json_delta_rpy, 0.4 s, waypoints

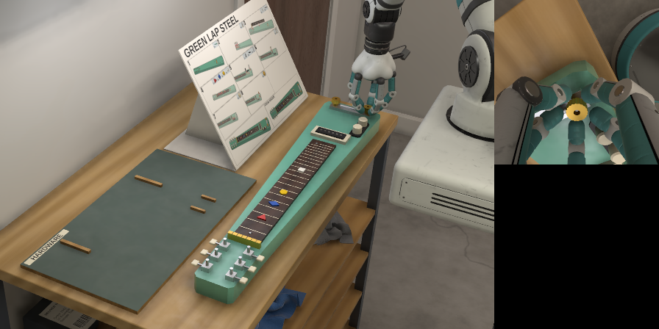R 389 -436 69, 0 0 -100, -9 100 0, 27, tips 0 -22 147, 20 -7 147, 13 18 146, -13 17 147, -20 -8 147. Base. Camera -56 1243 976, 35 -77 -54, -90 -44 4

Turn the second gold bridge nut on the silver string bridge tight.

{"arm": {"position": {"x": -0.2, "y": 0.7, "z": 0.2}, "rotation": {"roll": 0.1, "pitch": 0.1, "yaw": 16.6}, "index": {"index_x": 0.2, "index_y": -0.5, "index_z": 0.0}, "middle": {"middle_x": -0.4, "middle_y": -0.5, "middle_z": -0.1}, "ring": {"ring_x": 0.5, "ring_y": -0.6, "ring_z": 0.0}, "little": {"little_x": -0.3, "little_y": 1.0, "little_z": -0.1}}}
